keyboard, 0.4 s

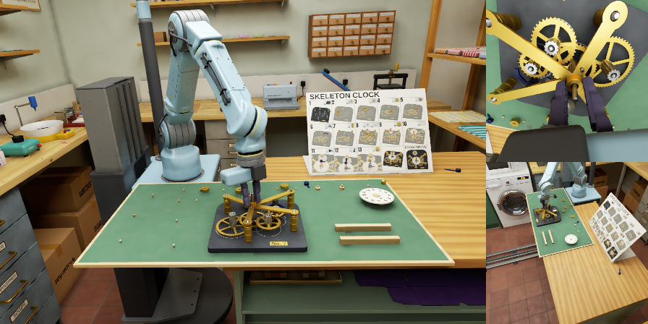R 12 387 705, 7 99 -12, -88 0 -47, 19. Base. Camera 482, -2 38 93, 100 5 0

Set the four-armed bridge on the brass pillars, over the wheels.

> f6 q1 z15
